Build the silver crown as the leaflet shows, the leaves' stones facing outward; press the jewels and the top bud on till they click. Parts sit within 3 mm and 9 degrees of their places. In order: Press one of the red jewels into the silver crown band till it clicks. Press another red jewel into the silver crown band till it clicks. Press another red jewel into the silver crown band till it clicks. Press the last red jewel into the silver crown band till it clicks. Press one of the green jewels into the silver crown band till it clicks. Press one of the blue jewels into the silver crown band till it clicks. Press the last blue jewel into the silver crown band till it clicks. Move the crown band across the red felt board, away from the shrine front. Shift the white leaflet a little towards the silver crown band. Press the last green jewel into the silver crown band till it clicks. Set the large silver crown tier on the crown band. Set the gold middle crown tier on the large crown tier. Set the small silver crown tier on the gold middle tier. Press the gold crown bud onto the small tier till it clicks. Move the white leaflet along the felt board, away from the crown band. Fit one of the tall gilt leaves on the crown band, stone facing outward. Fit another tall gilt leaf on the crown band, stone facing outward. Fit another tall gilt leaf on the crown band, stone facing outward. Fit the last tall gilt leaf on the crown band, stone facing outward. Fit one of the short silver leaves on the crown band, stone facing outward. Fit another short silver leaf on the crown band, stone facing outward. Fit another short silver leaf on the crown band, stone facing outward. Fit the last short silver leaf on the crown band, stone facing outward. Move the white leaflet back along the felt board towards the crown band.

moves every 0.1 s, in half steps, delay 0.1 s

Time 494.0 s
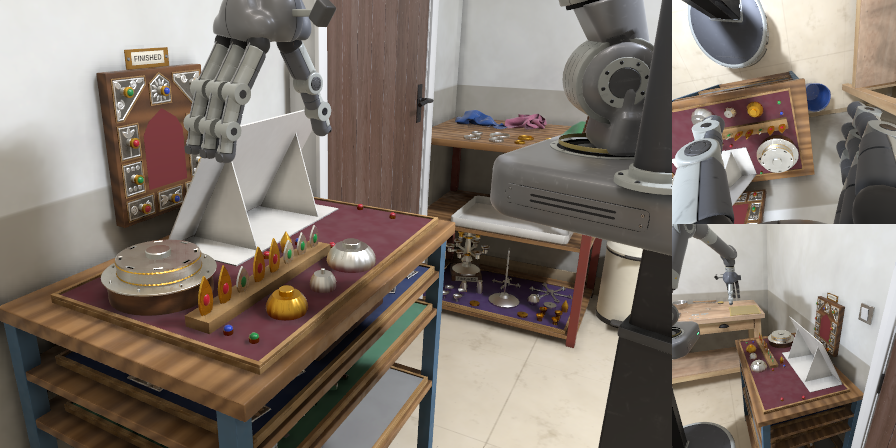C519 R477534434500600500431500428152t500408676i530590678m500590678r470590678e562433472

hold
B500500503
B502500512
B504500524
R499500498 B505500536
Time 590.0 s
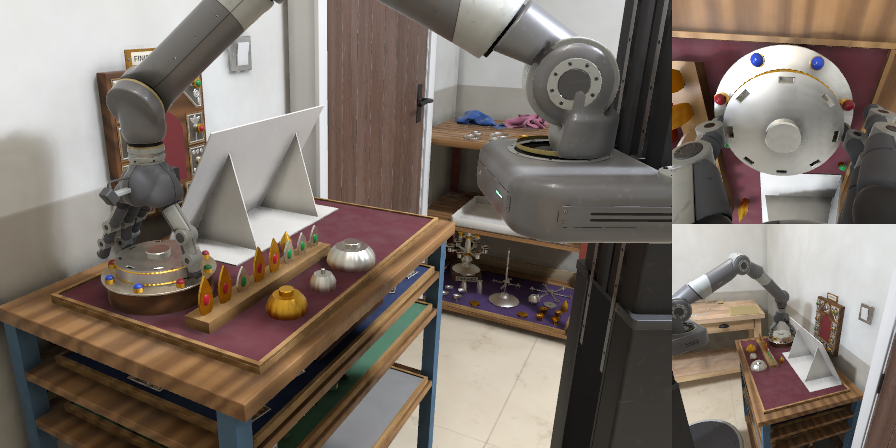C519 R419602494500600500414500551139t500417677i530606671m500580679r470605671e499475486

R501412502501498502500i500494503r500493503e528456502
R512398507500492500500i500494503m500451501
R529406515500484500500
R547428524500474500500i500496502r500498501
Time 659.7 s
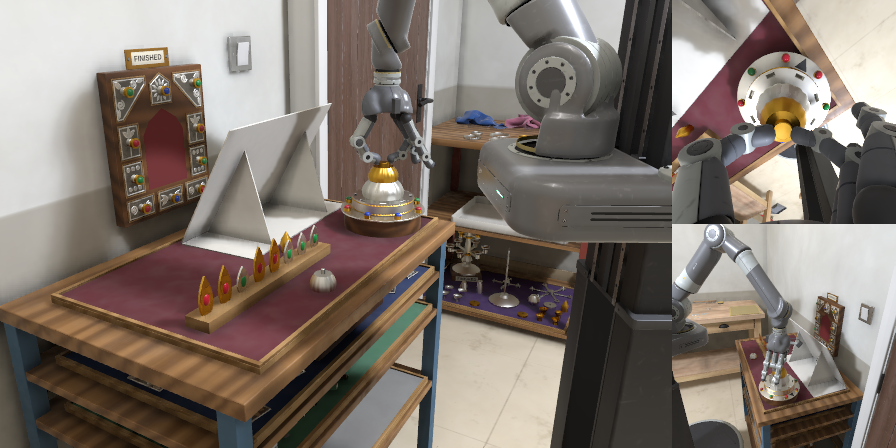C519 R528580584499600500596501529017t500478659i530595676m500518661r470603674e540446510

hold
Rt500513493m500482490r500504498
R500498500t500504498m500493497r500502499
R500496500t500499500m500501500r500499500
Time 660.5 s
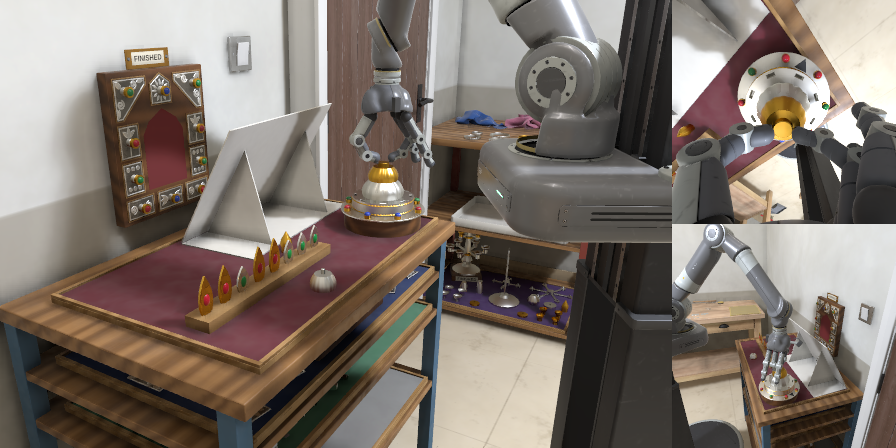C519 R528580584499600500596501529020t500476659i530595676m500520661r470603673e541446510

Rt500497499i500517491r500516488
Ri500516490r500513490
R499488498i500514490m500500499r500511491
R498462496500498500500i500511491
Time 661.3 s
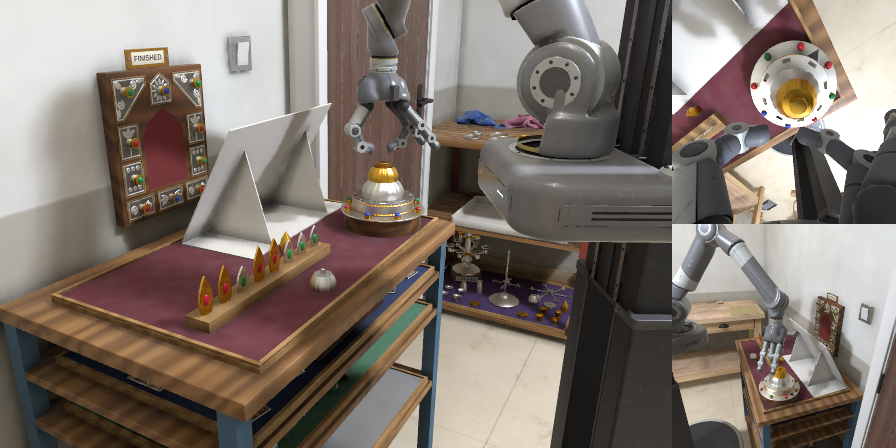C519 R524573573500600500592500540031t500471658i530624657m500526660r470624658e544440503

R456530388500466500500
R454532389499464498500
R454532389499464498500
R454534389500466500500
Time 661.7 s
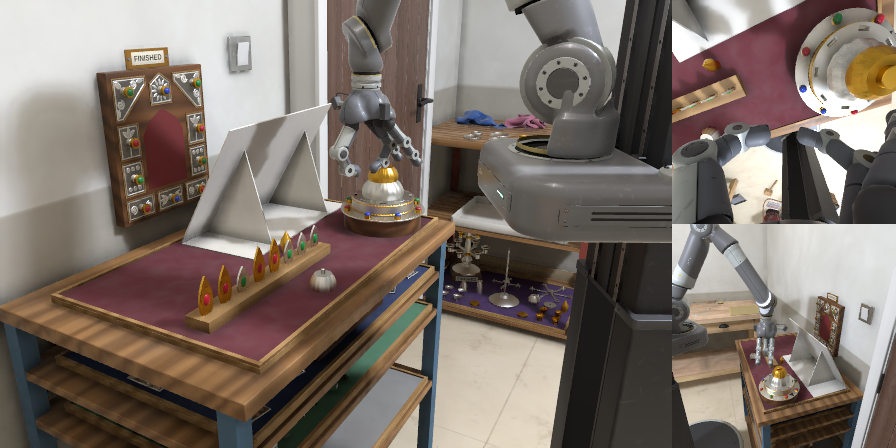C519 R515579551500600500579500561031t500472658i530624657m500526660r470624657e544436492

R456532388500466500500
R456532388500464500500
R454532389500464500500
R454532389500466500500
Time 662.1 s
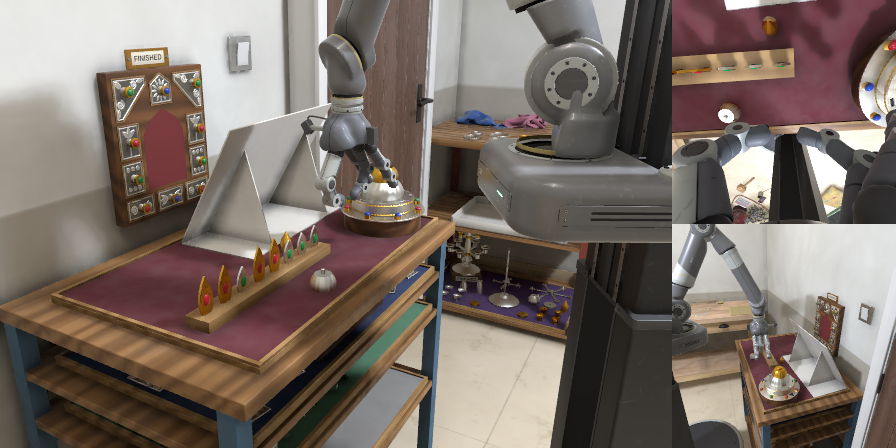C519 R503587523501600501557498582031t500472658i530624657m500526660r470624657e541436484

R456534395500468500500
R464540406498470501500e465518481
R473546429498478501500e463522493
R485546463498488501500e461526503
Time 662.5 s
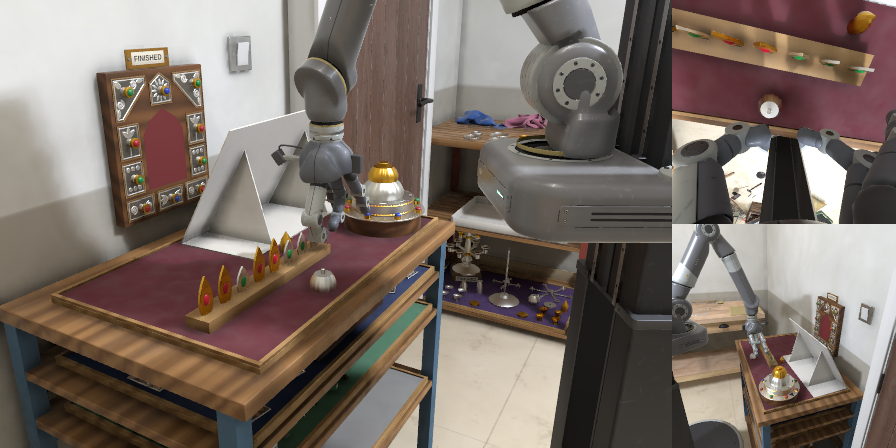C519 R494596501501600502536498593031t500472658i530624657m500526660r470624657e534438476

R493536486e469520510
R498518496e487510510
Re498502505
hold
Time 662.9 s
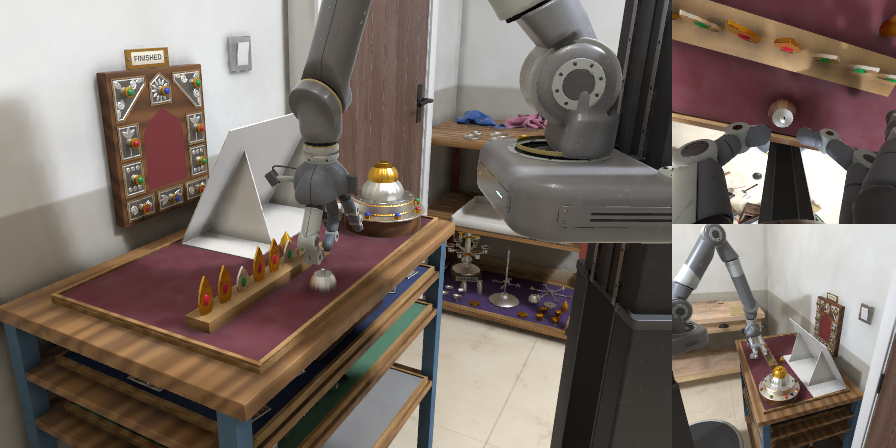C519 R493602497501600501532498595031t500472658i530624657m500526660r470624657e527443477

hold
hold
R500510500t500503500m500497500
R500520500t500505500m500495500
R498524501
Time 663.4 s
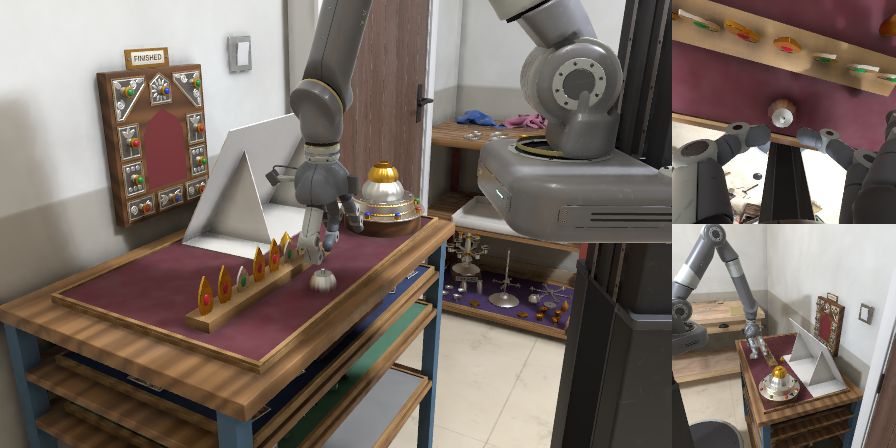C519 R493602497500600501533499595030t500472658i530624657m500526660r470624657e527443477

R500522500t500504500m500495500
R502518499t500503500
R500514500t500503500
R498510501t500502499i500498502m500495498r500498502
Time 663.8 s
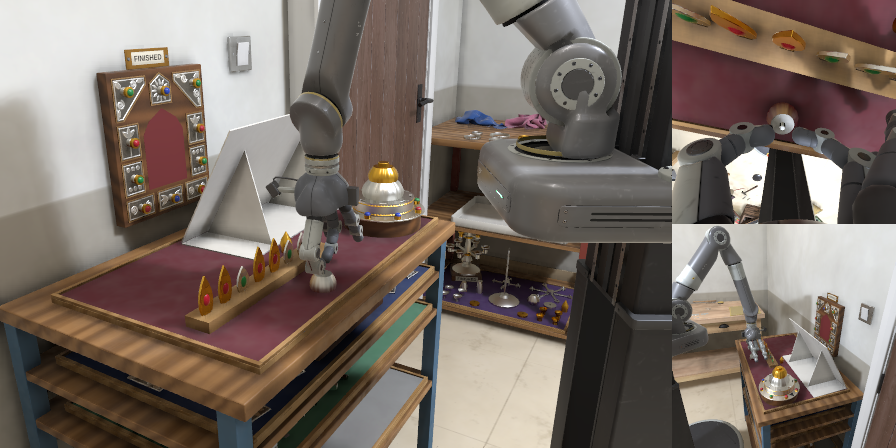C519 R493607497501600501533499595020t500477658i530624657m500520660r470624657e523446479

R500506500t500501500i500501500m500499500r500501500
Rt500502498i500498502m500495498r500498502
R500502500t500501500i500501500m500502501r500501499
hold
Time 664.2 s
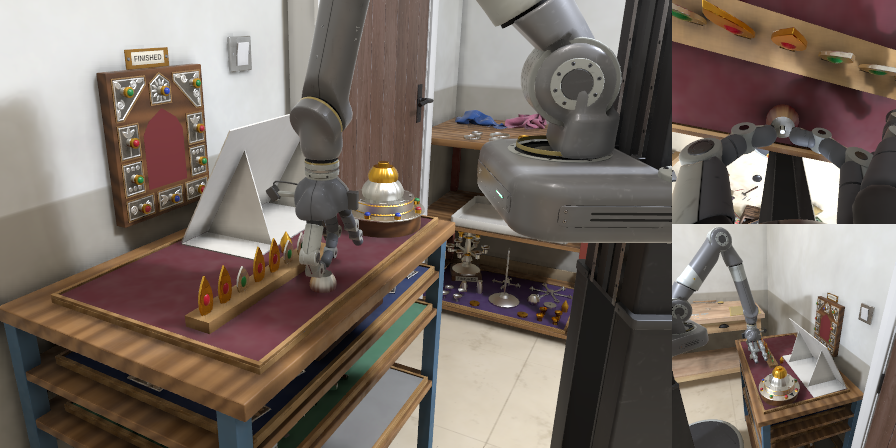C519 R493609497500600501533499595014t500479657i530624657m500516659r470624657e521447480

R500500500t500500501
Rt500504501m500496501r500502498
Rt500505500
Rt500505500m500495500
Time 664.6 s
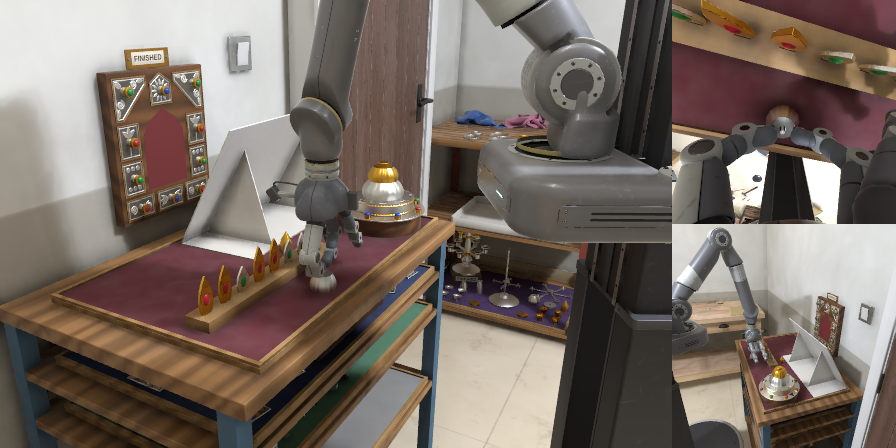C519 R493610497500600501533499595015t500480658i530624657m500518660r470622659e521447480

Rt500504500m500495500
Rt500504500m500495500
Rm500495500
Rt500504500m500496500
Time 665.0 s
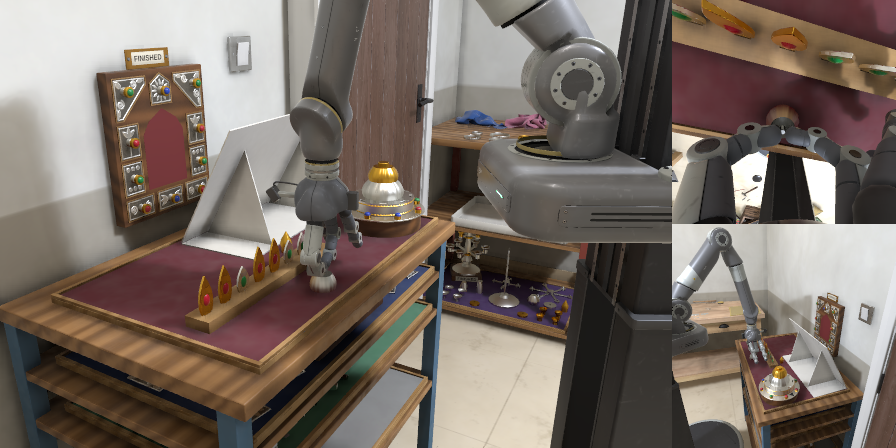C519 R493610497500600501533499595002t500485658i530624657m500511660r470622660e521447480

Rt500501499m500496498
R500500500502498499500t500505496i500495505m500490493r500499500
Rt500509493i500493506m500483488r500496503
R500500500500500500500t500511492i500493506m500482487r500493505
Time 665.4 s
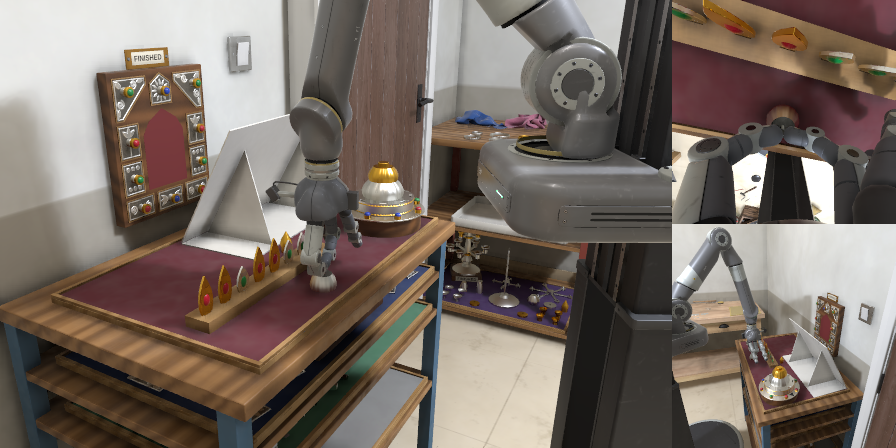C519 R493609497501600502532498595000t500486658i530622659m500510660r470619662e521447479

Rt500512493i500492506m500481488r500494504
Ri500492506r500497502
Ri500492506r500499500
Ri500492505
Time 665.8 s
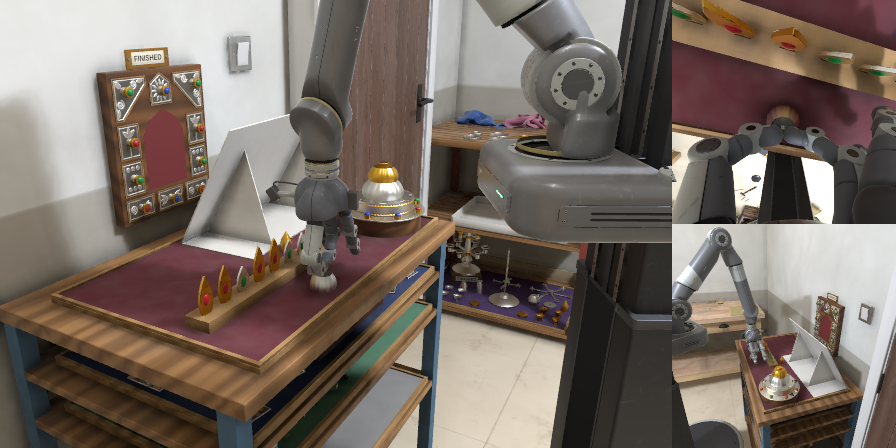C519 R493609497501600502532498595000t500486658i530613667m500510661r470606671e521447479

R500498500t500512492i500492505r500502498
R500480500
R503458505i500494503
R513444527
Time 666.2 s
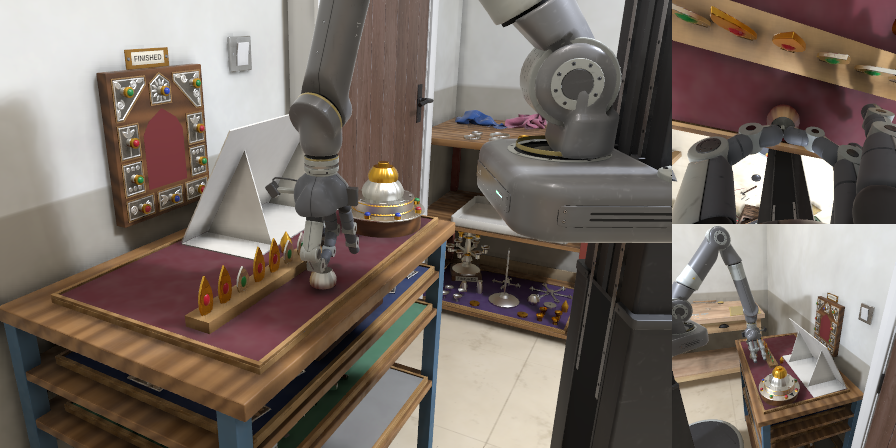C519 R492608497501600502532498595000t500486658i530605672m500510661r470602674e523446478

R523438553i500496502
R528444573i500496502
R533452584
R535458587
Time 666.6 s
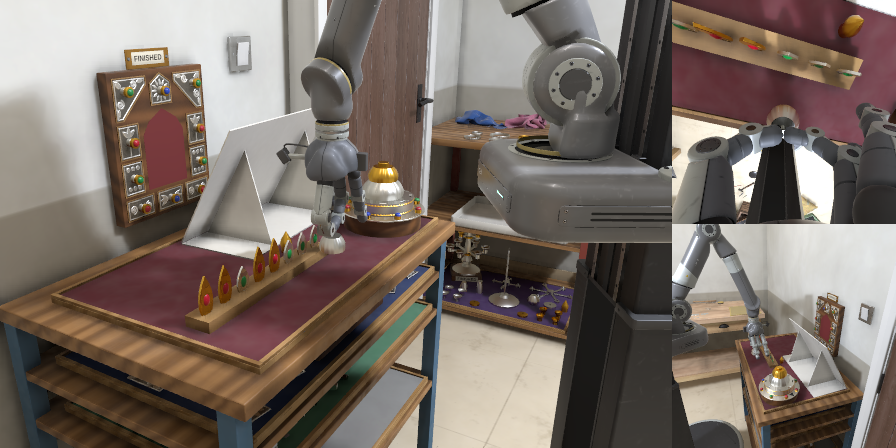C519 R498594510500600502532498595000t500486658i530599675m500510661r470602674e535438480

R535460587i500497501r500506496e543486535
R535460587497502499500e540488532
R535458587
R534460586500500500500
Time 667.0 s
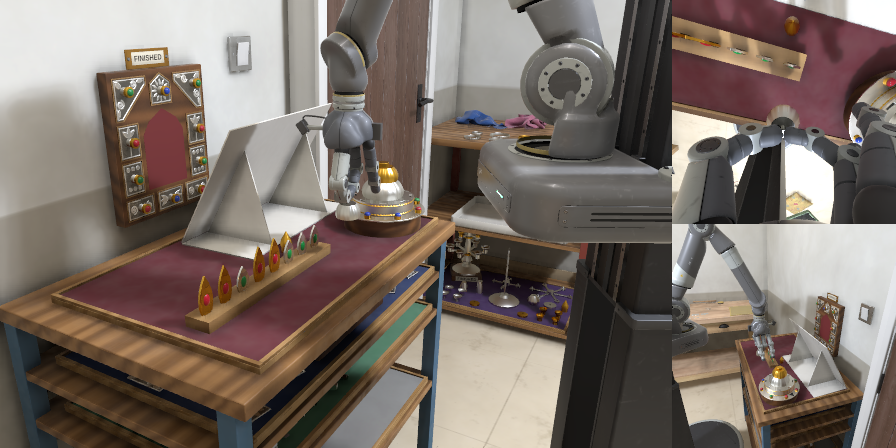C519 R506584530500600500533500595000t500486658i530595676m500510661r470603674e545435487

R534460586
R537460587
R535460587
R535460587
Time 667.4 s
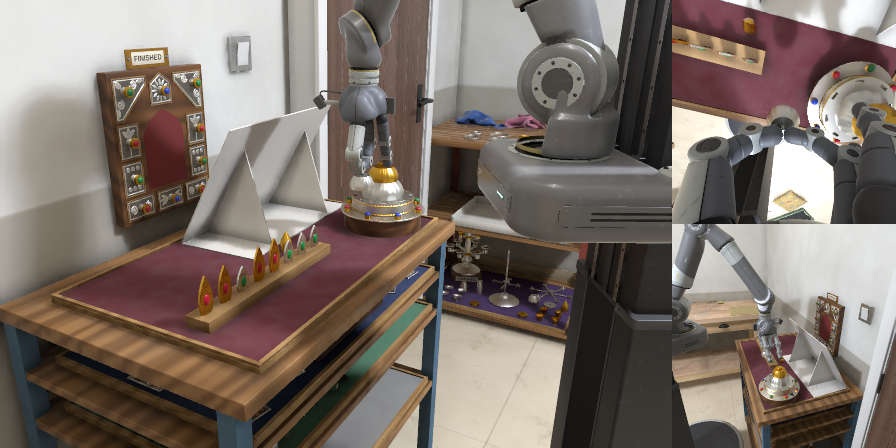C519 R514575549500600500532500595000t500486658i530595676m500510661r470603674e550434492

R535460587
R535460587
R535462587498502501500
R535470583
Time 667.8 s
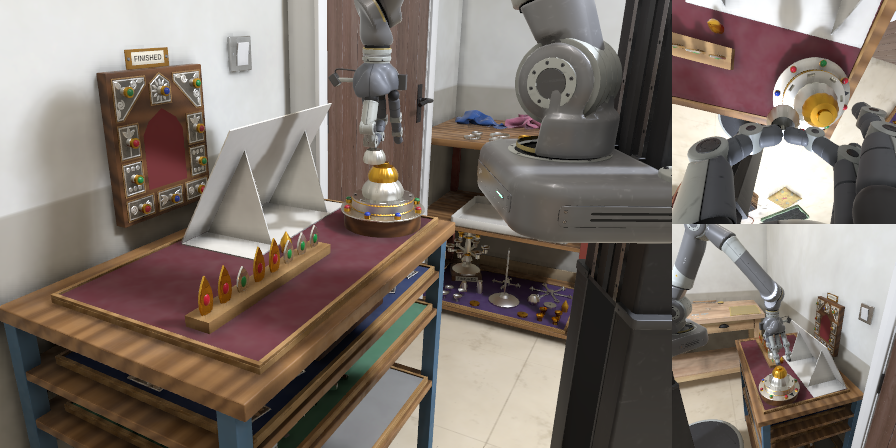C519 R522566569500600500533500595000t500486658i530595676m500510661r470603674e553435497

R533482578
R520506552
R509528524
R502522508
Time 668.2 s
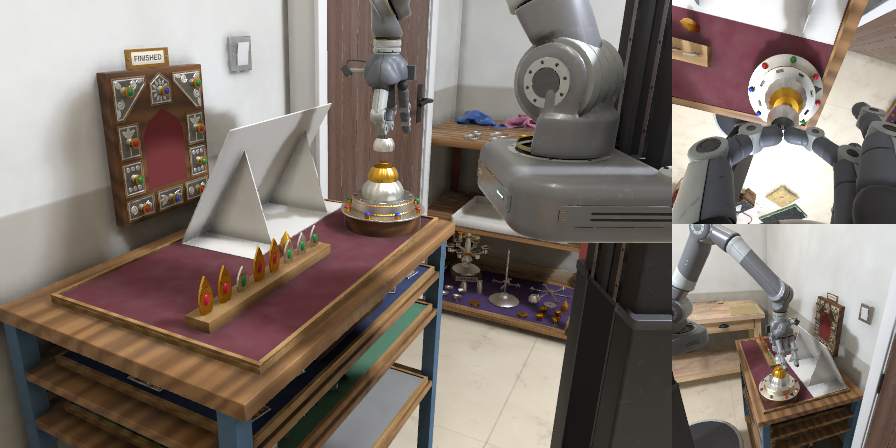C519 R528565583499600499533501594000t500486658i530595676m500510661r470603673e552438506

R499506503
hold
R501500497
R499502498
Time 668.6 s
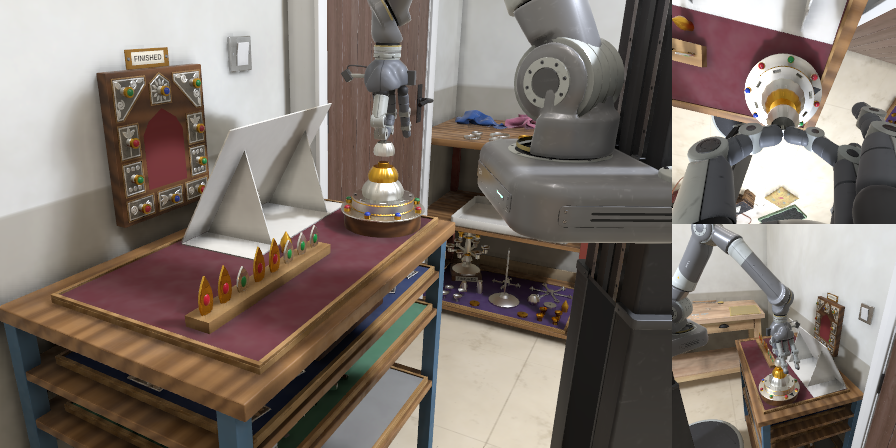C519 R528567584499600499533501594000t500486658i530595676m500510661r470603673e551440508

R499510498
R499520498
R497522499
R497518499
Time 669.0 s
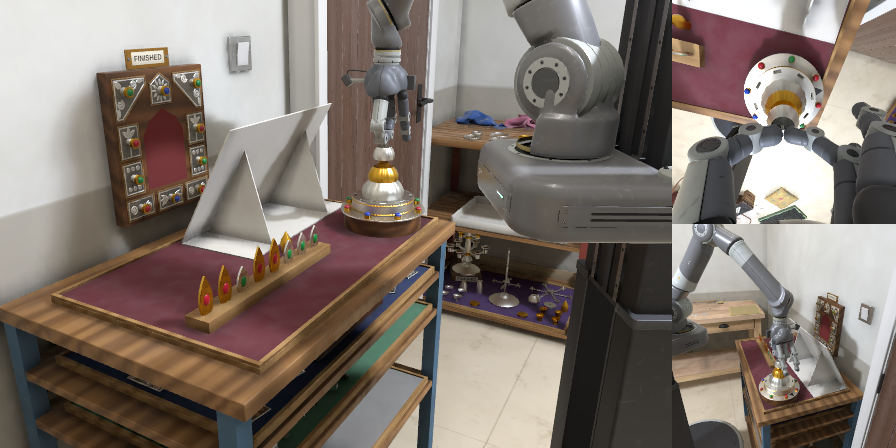C519 R528570584500600499533501594000t500486658i530595676m500510661r470603673e550440508

R500514500
R502512499
R500510500
R500506500
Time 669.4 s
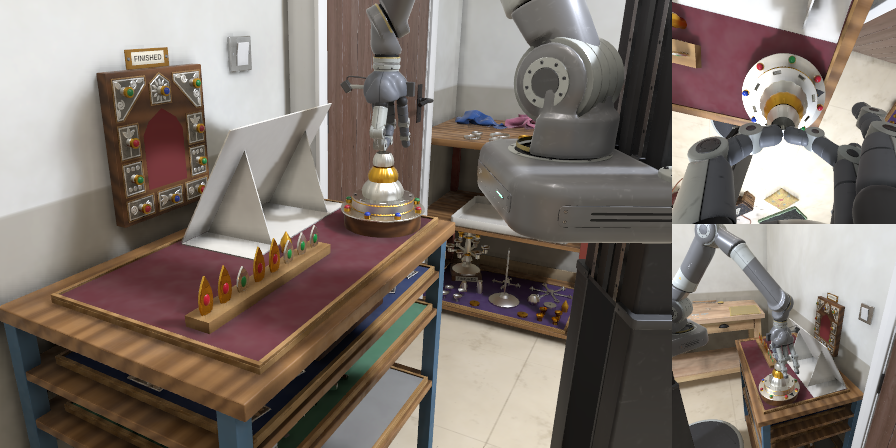C519 R527573584499600499533501594000t500486658i530595676m500510661r470603673e549442510

R500502500
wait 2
Rt500506496m500490494r500503498
R500496500t500500501m500499500r500501500
Rt500498500m500501500
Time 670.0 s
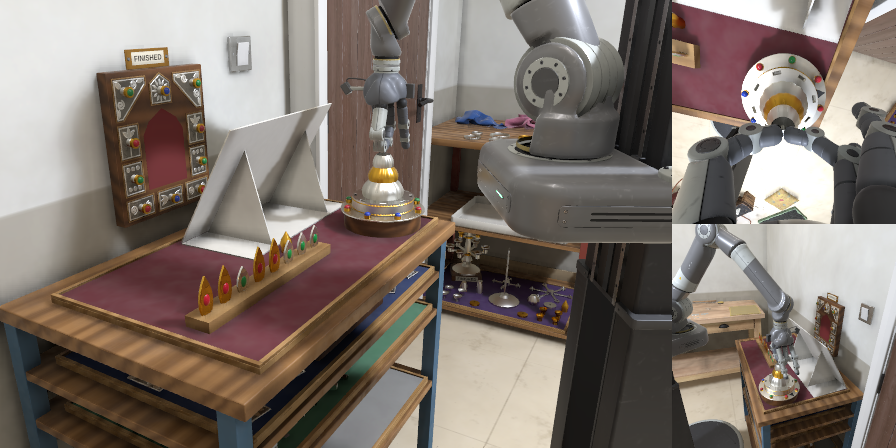C519 R527574584499600499533501594000t500486658i530595676m500510661r470603674e549442510

R500496500t500497500m500503500
Rt500495500m500505500
Rt500494500i500513493m500509500r500510494
Rt500495499i500517491r500513491
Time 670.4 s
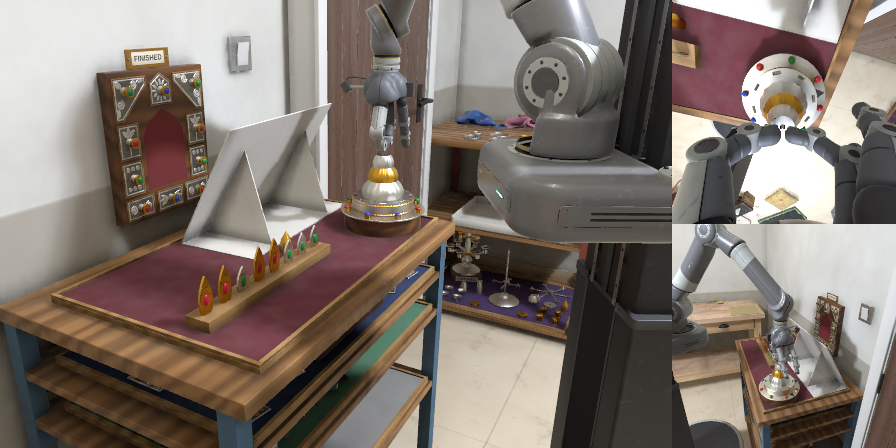C519 R527573584499600500533501594005t500484659i530595676m500512661r470603673e549442510

Rt500497499i500517490r500516489
R499498498t500499499i500516489m500501499
R499476498t500492500i500513490m500508499r500509493
R502446499t500490501i500510492m500510500r500505495
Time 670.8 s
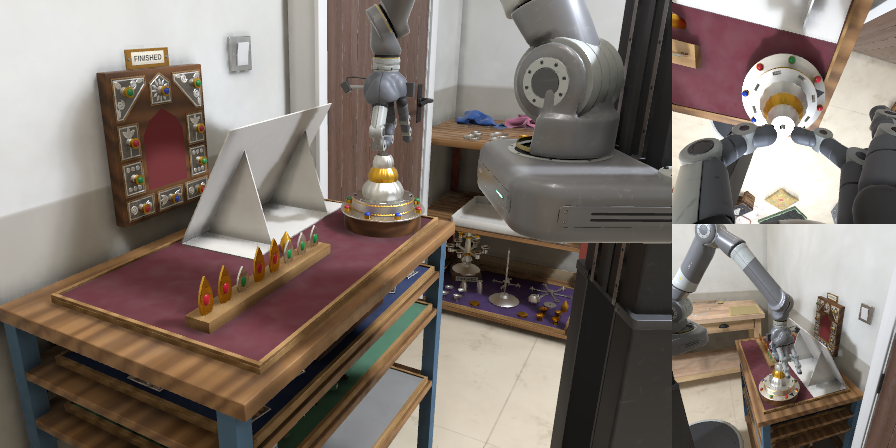C519 R527573584499600500533501594016t500479658i530614665m500519660r470619662e549442510

R502414499r500504496
R500392500499498498500t500495500
R500382491i500501499
R503386479
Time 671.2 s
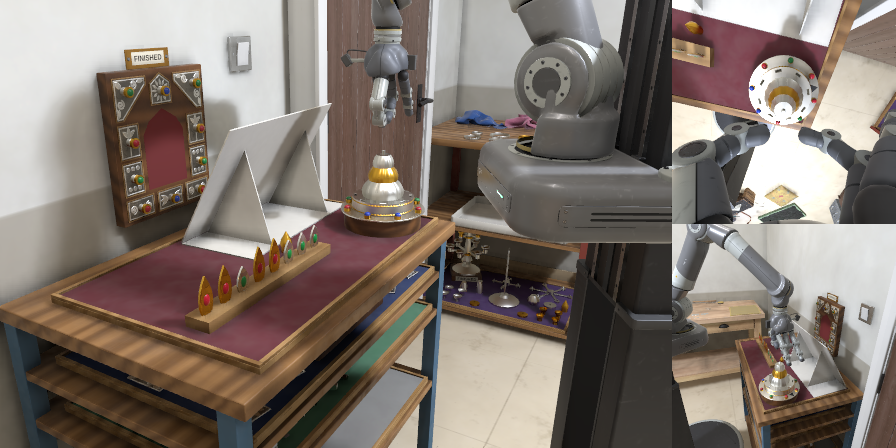C519 R527555584500600500533500595034t500470658i530624658m500528660r470624657e554436502

R510442447502498499500
R516514413504498498500
R515560397503498496500
R514576400503496496500
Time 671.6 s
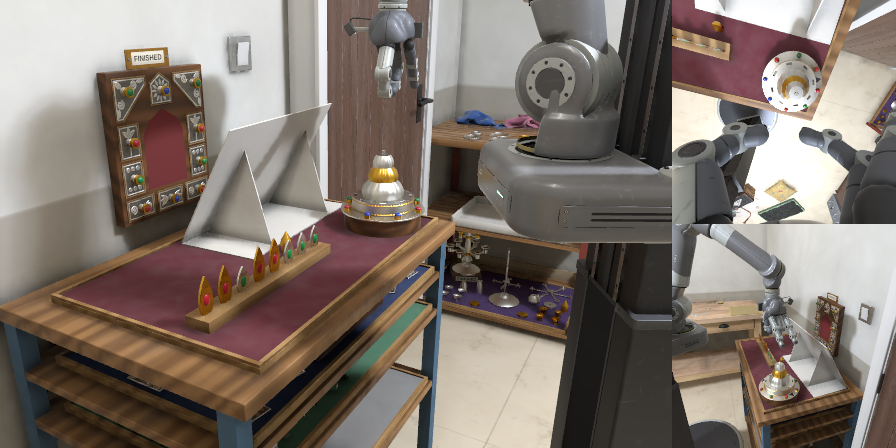C519 R529542575500600501532499595036t500469658i530625657m500528660r470624657e563430489

R513582405504496498500
R507582408504496498500
R478582422504498498500
R445582440504498500500
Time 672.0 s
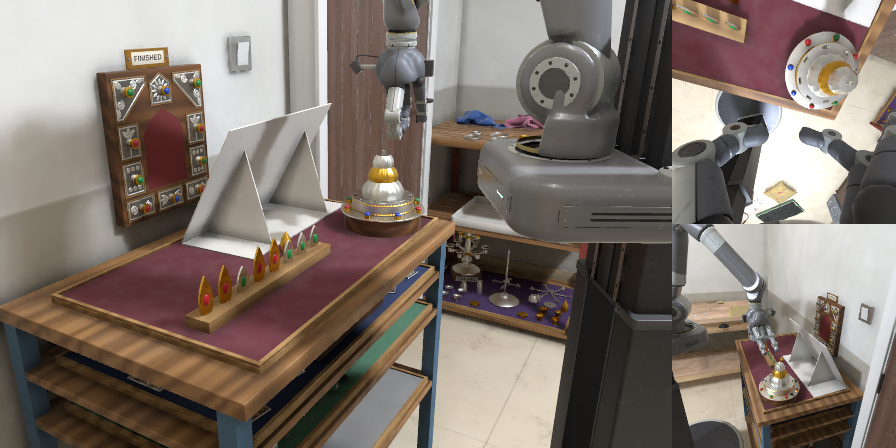C519 R532561550502600505529495596036t500469658i530625657m500528660r470624657e568427482

R417578464504496498500e428522534
R400568486504496498500
R392562496504498500500
R388560498
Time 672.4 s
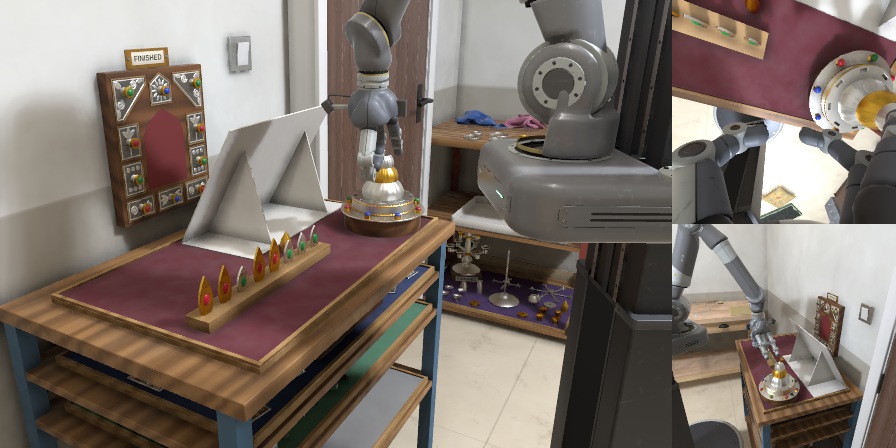C519 R515578542503600508527491596036t500469658i530625657m500528660r470624657e552432488

R388560498503498501500
R389560500504498500500
R395556499505498502500
R406552498505496502500
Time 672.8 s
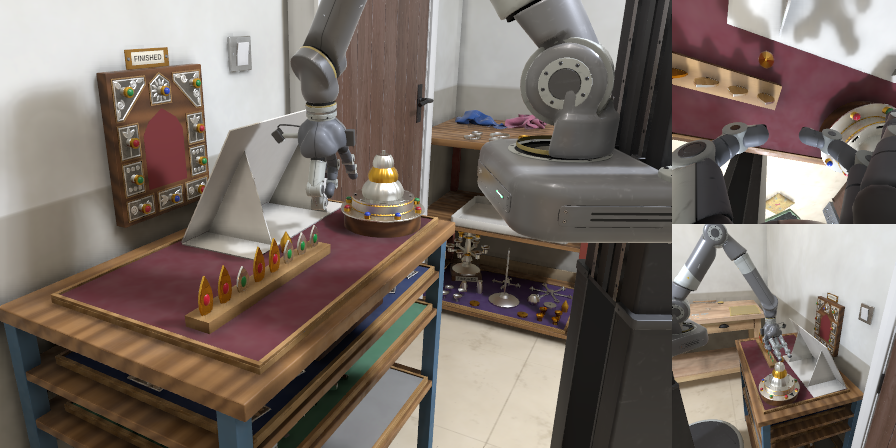C519 R491592541504599511526488596036t500469658i530625657m500528660r470624657e530444492

R425540500
R444528503
R468514502
R489504501
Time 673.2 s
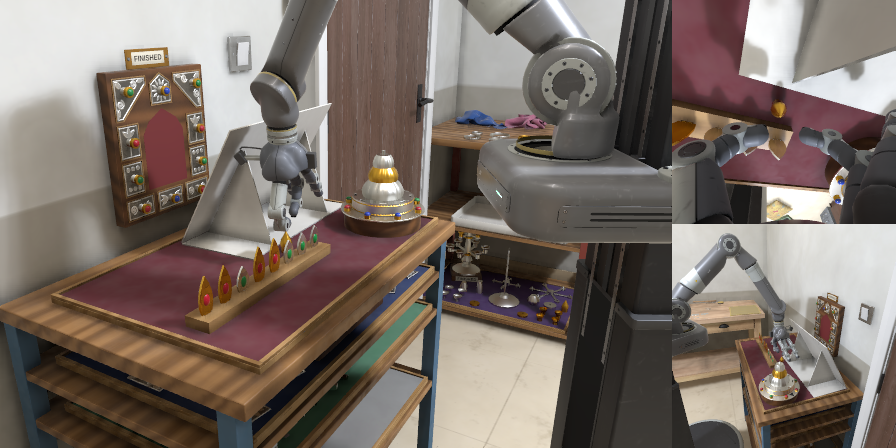C519 R474602541504599513524486596036t500469658i530625657m500528660r470624657e517455493

hold
hold
hold
hold
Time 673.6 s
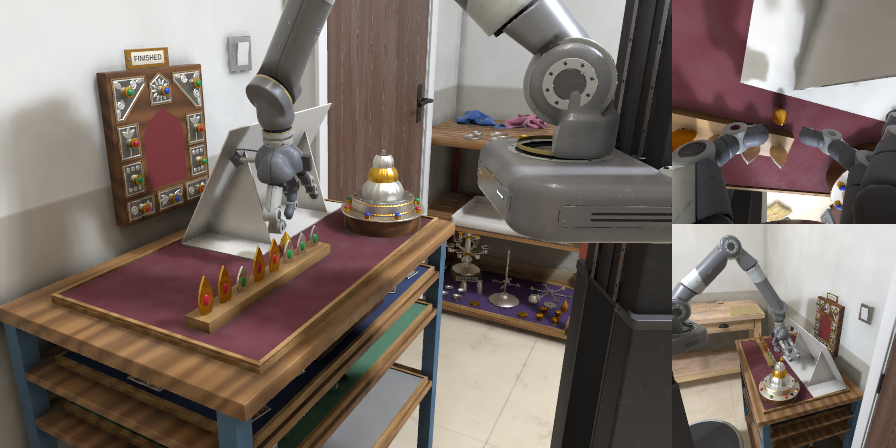C519 R472602541504599513524486596036t500469658i530625657m500528660r470624657e516456493

R503512501
R503526501
R501534502
R500534500
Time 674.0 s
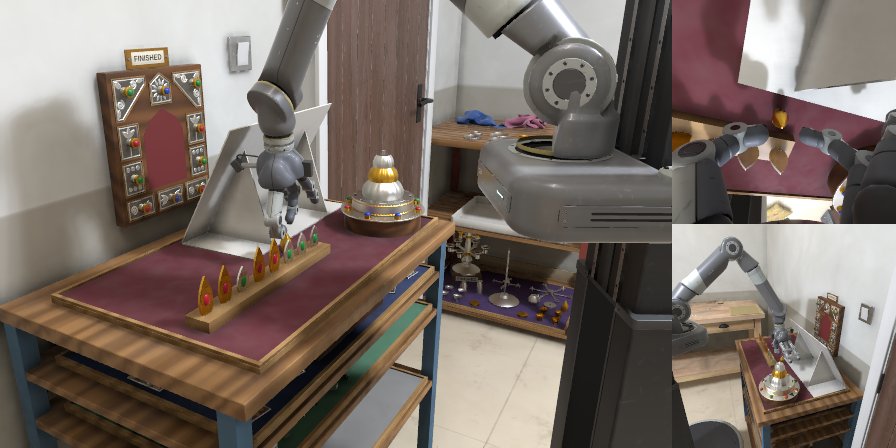C519 R473605541504599513524486596036t500469658i530625657m500528660r470624657e515457494

R502532499
R502528499503500501500
R500522500
R500516500
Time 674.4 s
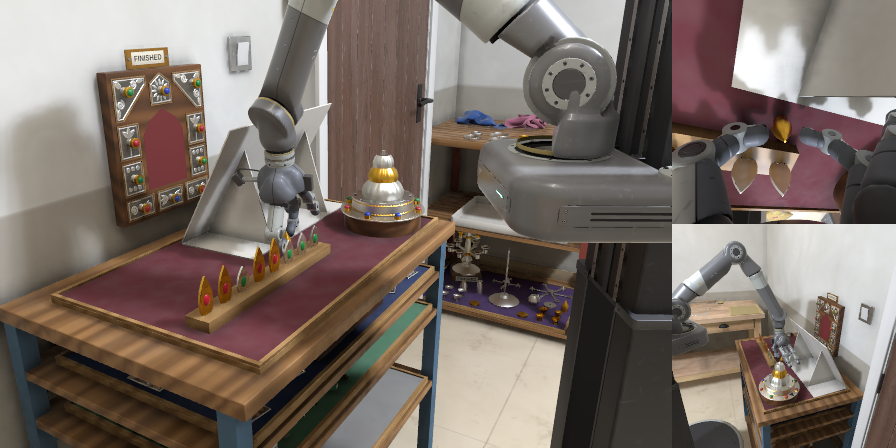C519 R473613541503599514524486596036t500469658i530625657m500528660r470624657e511462495

R500510500
R500506500
hold
hold
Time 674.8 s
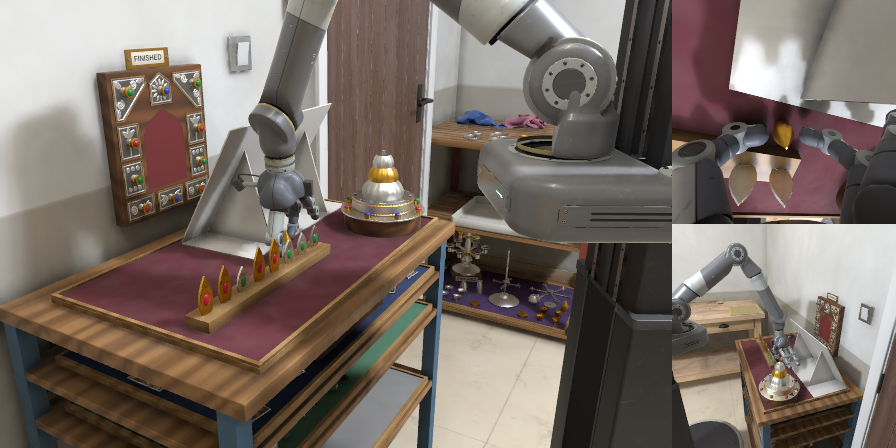C519 R473615541503599514524485596036t500469658i530625657m500528660r470624657e510463495

R500500500
hold
Rt500505500m500495500
Rt500506500
Rm500495500
Rm500495500
Rt500502500m500495500
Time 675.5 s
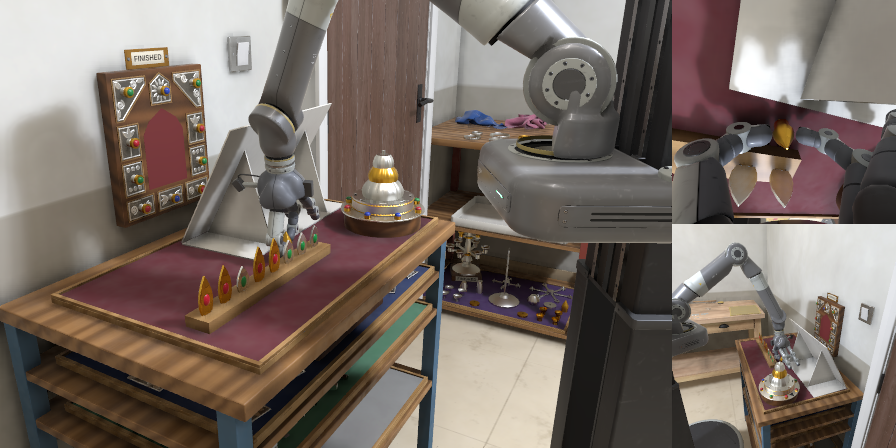C519 R473615541503599514524485596028t500473658i530625657m500525660r470624657e510463495

Rt500502500m500495500
Rt500500499i500499501m500496498r500499501
Rt500505497i500495504m500490494r500495505
Rt500509494i500493506m500483490r500493506
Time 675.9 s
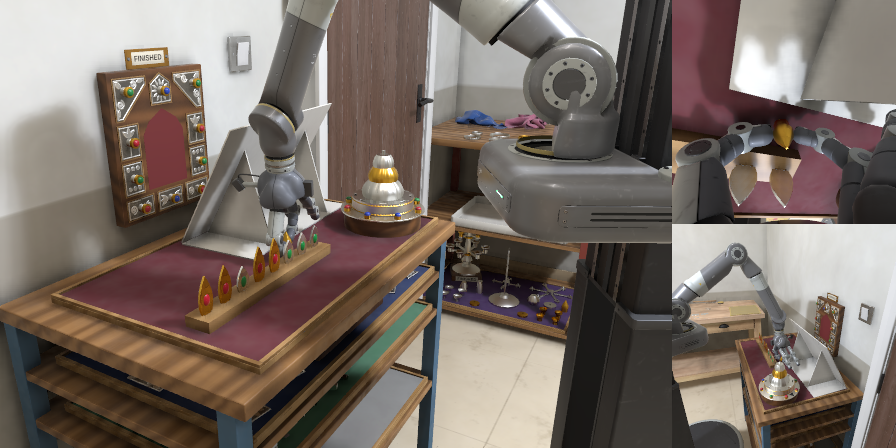C519 R473615541503599514524485596023t500475658i530625657m500521661r470624657e510463495

Rt500510495i500493506r500492506
Rt500512495i500492506m500483492r500492506
Ri500492506r500492506
Ri500492506r500492505
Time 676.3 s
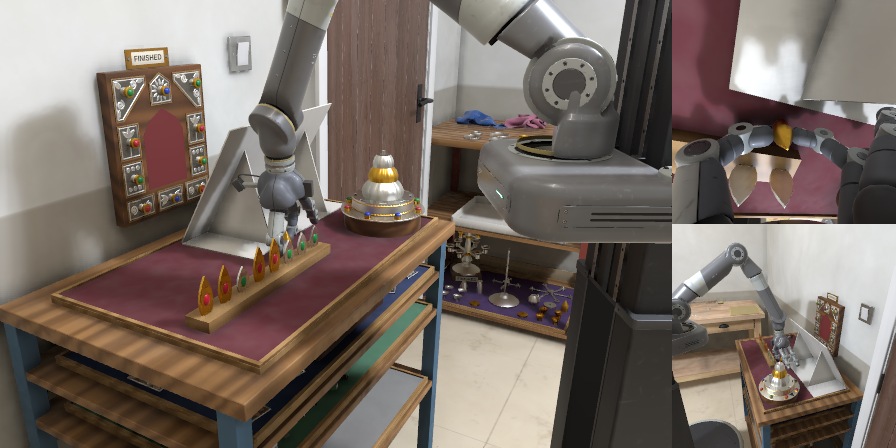C519 R473615541503599514524485596019t500476657i530616664m500519659r470615664e510463495

Ri500492505m500482491r500492505
Ri500492505r500492505
R500496500r500492505
R500480500i500494503r500492505e513486505
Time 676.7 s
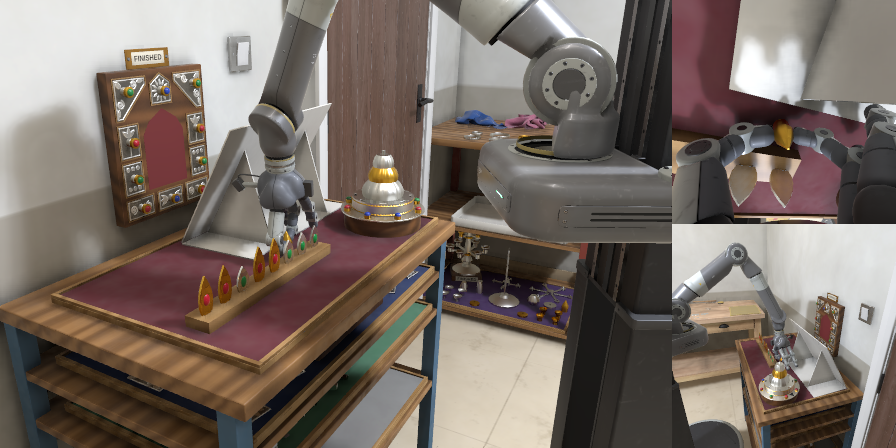C519 R473615541503599514524485596019t500477657i530606671m500519659r470606671e510463495

R505460502e525472501
R528438511500506500500e539454494
R551422518497512499500i500496502r500499500e556442491
R567416524497516499500e565438491
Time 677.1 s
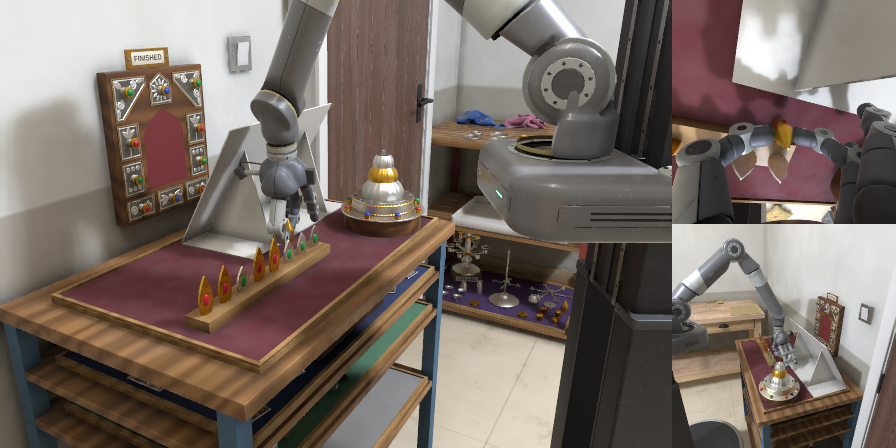C519 R475607542503599514526485595019t500477657i530600674m500519660r470598675e515457495

R575416526500518500500i500496502e571440491
R577416527500520500500i500497501r500498500
R578418529497522499500
R579420535497528499500i500498500r500497501
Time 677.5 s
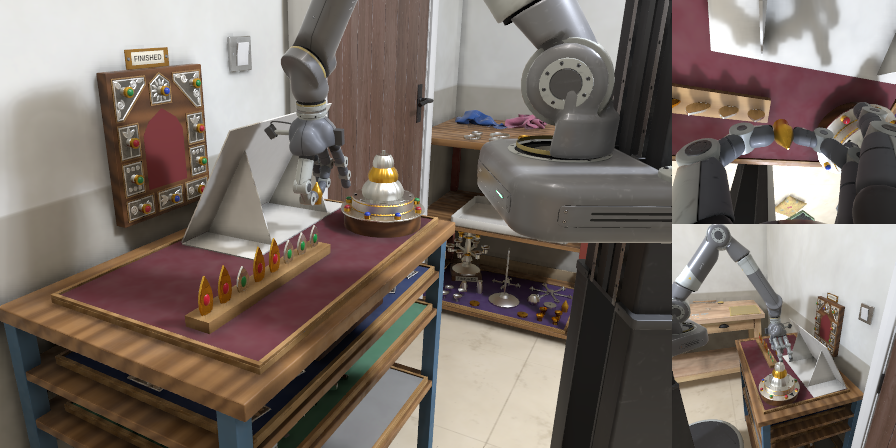C519 R491588547504599513539486591019t500477657i530596676m500519660r470597675e531443492

R579426544497534499500
R576438557497522499500
R571448575497506499500
R568456587497482499500
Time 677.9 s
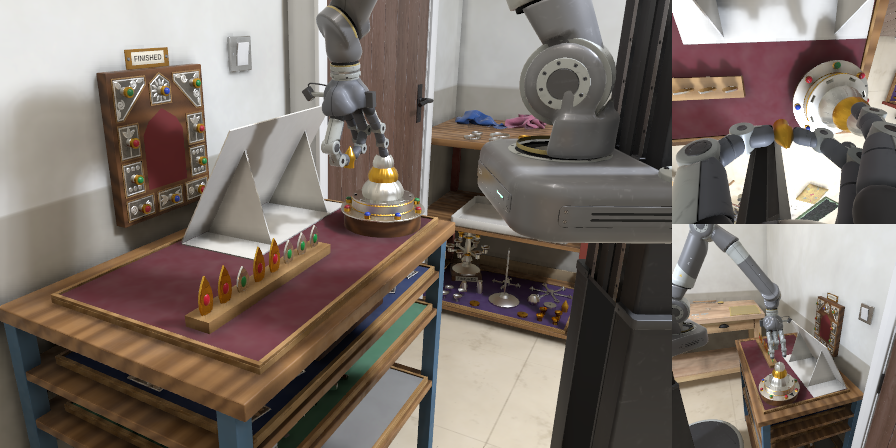C519 R509572557506599510556488582019t500477657i530594676m500519660r470594676e546435491

R563462590499462498500
R557472583499456498500
R548484572500460500500
R532506549500472500500
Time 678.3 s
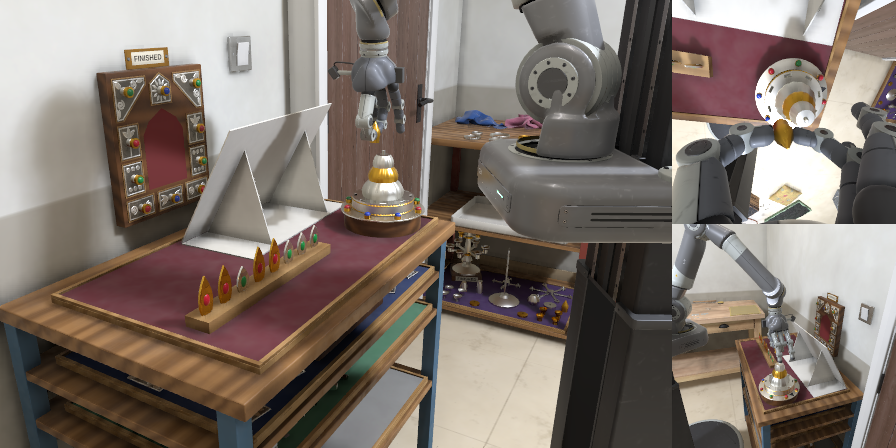C519 R521564574504599510540489591019t500477657i530594676m500519660r470594676e553435497

R517524525500486500500
R506520508
R501506502502498499500
hold
